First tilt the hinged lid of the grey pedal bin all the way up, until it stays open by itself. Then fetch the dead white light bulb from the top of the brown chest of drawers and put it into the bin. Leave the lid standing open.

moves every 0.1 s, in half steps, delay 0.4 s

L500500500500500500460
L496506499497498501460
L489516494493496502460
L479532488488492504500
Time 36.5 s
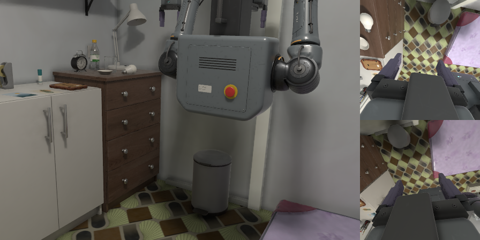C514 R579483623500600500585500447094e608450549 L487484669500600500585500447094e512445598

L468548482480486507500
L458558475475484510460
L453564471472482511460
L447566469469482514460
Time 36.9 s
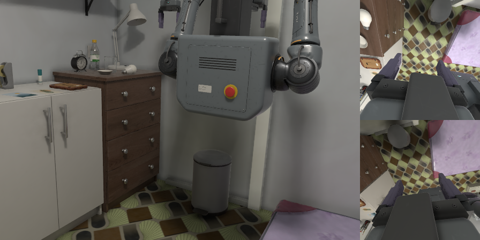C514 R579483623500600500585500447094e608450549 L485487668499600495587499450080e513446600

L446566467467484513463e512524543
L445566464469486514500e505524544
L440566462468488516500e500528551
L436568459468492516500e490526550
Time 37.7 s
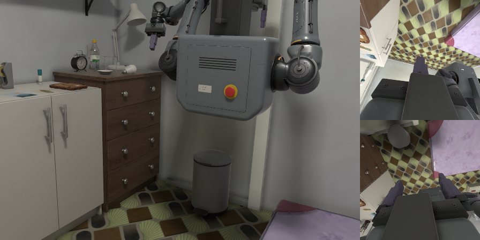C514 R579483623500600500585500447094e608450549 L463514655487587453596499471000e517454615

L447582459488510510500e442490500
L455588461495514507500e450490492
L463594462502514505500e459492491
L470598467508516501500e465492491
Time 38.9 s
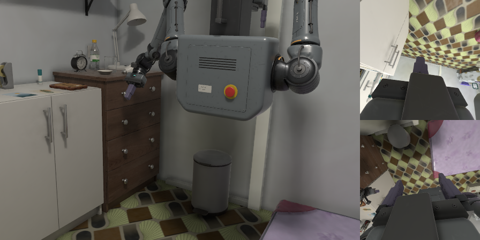C514 R579483623500600500585500447094e608450548 L437577631468583454587507452000e492456624

L510592502533508480500
L510588502533506480500
L509584504534504483500e393552506
L511582506534502483500e402564510
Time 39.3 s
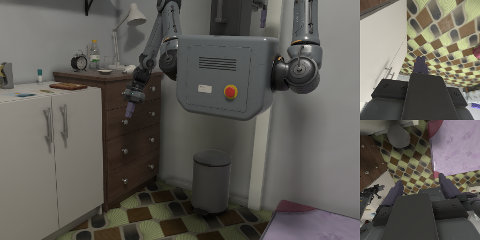C514 R579483623500600500585500447094e608450549 L439600630477595479585509448000e481462630

L510580508533500480500e415578515
L508576507533498480500
L507572509532498482500
L507570511532496482500
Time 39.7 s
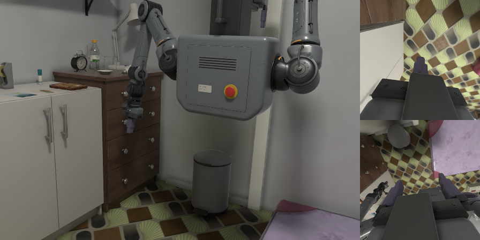C514 R579483623500600500585500447094e608450549 L441616630489599501585510448000e464470632

L506568513533494480500
L503564514532494482500
L501562515532492482500
L500558517532488482500
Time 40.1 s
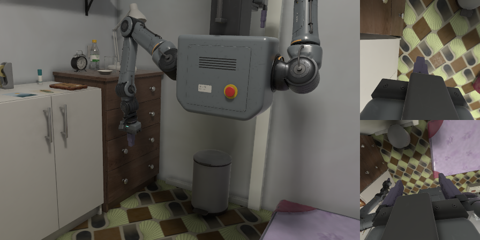C514 R579483623500600500585500447094e608450548 L443635632504596527587510452000e439494631

L496554516532488482500
L494550517532486484500
L489544517530484483500
L488538519527482485500
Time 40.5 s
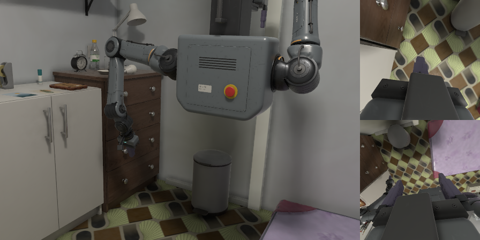C514 R579483623500600500585500447094e608450548 L444649636514585550592508461000e425518623

L485532518524482488500
L485524516519484490500
L489516511514488492500
L493508506
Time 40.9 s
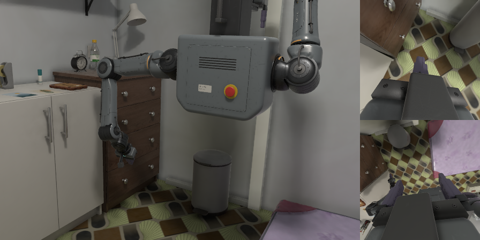C514 R579483623500600500585500447094e608450548 L442658639516572568596504472000e421536615

L497502503503498499500
hold
hold
hold
